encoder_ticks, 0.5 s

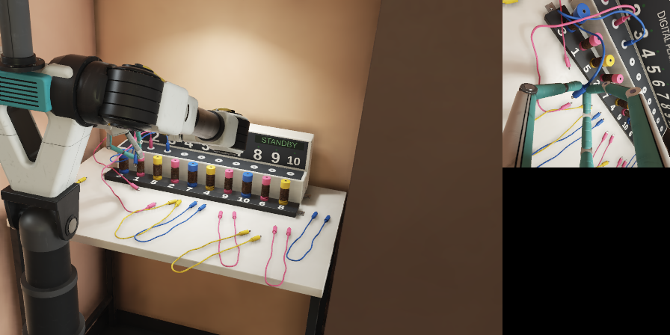R joints 62 20 -91 121 30 -105 160, 529 25 153, 54 -10 -84, 33 -89 32, 5, tips 0 -15 197, 3 4 196, -5 4 198. Torso joints 494. Base. Camera -887 -645 864, 88 19 -43, 25 -97 8
2759,2278,1010,3429,2391,853,3868,5,0,-15,197,3,4,196,-5,4,198,494,0,0,2048

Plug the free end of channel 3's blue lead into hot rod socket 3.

2603,2151,938,3125,1740,1020,4033,34,0,12,186,-24,-14,180,27,-16,179,494,0,0,2048
